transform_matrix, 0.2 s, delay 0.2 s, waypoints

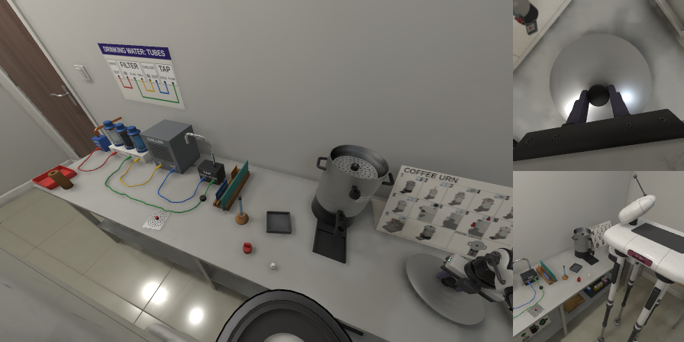R 626 -507 69, 18 -12 -98, -52 -86 1, 35. Base. Camera 249 29 715, 69 26 -68, 35 -94 0
matrix: 0.836 -0.518 0.181 0.626 -0.504 -0.856 -0.116 -0.507 0.215 0.006 -0.977 0.069; gripper: 0.035
base: 0.000 0.000 0.000

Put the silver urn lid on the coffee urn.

matrix: 0.840 -0.511 0.183 0.632 -0.497 -0.860 -0.116 -0.494 0.216 0.006 -0.976 0.169; gripper: 0.023
base: -0.001 0.000 0.000
